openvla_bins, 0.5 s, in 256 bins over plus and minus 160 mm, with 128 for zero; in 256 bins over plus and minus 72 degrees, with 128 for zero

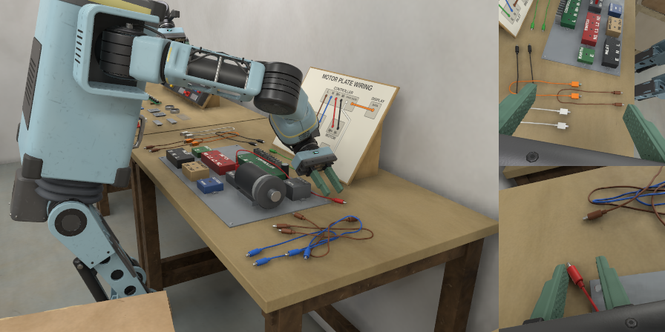R 216 61 1202, 43 78 -47, -85 18 -49, 33. L -267 -395 1682, 33 88 -33, -88 17 -44, 100. Base. Camera 518, 0 -94 -35

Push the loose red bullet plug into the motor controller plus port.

134 131 132 134 117 129 54 128 128 128 128 128 128 232 128 128 128
